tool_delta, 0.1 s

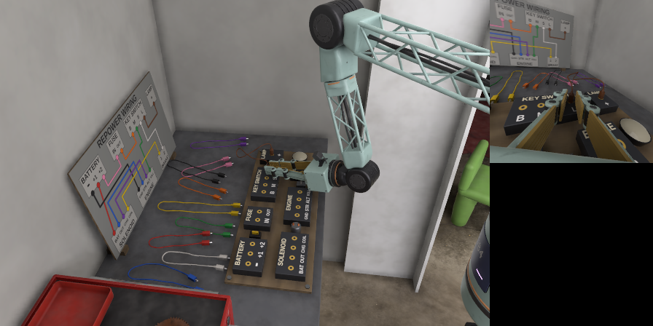R 49 963 1214, -81 27 52, 54 0 84, 23. Base. Camera 1027, -3 61 79, 100 6 0

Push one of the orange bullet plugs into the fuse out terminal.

R501500495 B500500500
